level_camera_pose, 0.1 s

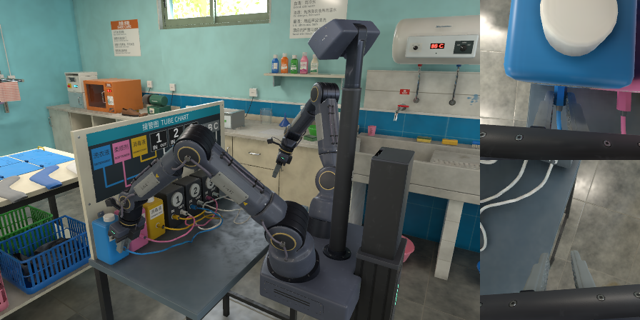R 168 575 1564, -35 93 6, 17 0 99, 30. L -403 629 1002, -33 92 22, 54 -1 84, 17. Base. Camera 691, 0 31 95, 100 1 0
R542644641465593506517500599030 L399657500467592522554499584017 B500500500

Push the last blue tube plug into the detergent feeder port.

L397657502465591523554500584000
